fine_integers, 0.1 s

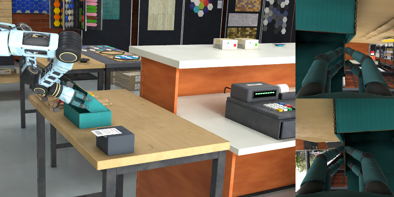R 486 -100 98, 91 -2 -42, 4 100 4, 0, tips 19 -8 130, 19 6 130, -19 7 130, -19 -7 130. L 487 105 100, 91 1 -42, -3 100 -5, 0, tips 19 6 131, 19 -8 131, -19 -7 131, -19 7 131. Base. Camera -172 -1875 581, 46 85 -24, 88 -47 4
48597,-10020,9846,672,20049,163,0,1863,-789,13031,1857,607,13007,-1857,716,13029,-1857,-687,13030,48704,10546,10032,-619,19990,-251,0,1874,604,13121,1857,-753,13076,-1857,-714,13119,-1857,668,13067,0,0,0

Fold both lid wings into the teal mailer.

48209,-9919,9030,690,19217,238,32,1860,182,12555,1857,-516,12488,-1857,-803,12233,-1857,630,12365,48387,10509,9036,-566,19186,-217,0,1868,-647,12484,1857,723,12335,-1857,1004,12181,-1857,-718,12373,10,4,-3
